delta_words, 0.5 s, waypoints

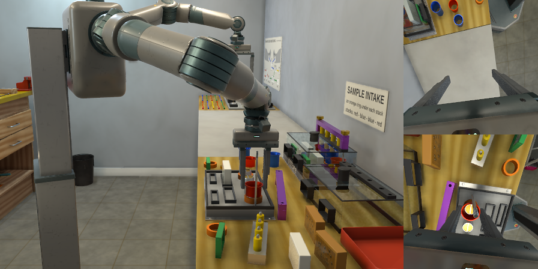R 158 401 1098, 0 100 0, -100 0 0, 54. L 168 156 1889, 0 100 0, -100 0 6, 128. Base. Camera 483, 0 22 98, 100 0 0

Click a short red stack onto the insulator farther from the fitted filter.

R left 1 down 13 away 1 tipaway 0 close 10 L left 1 away 1 tipaway 0 B500500500
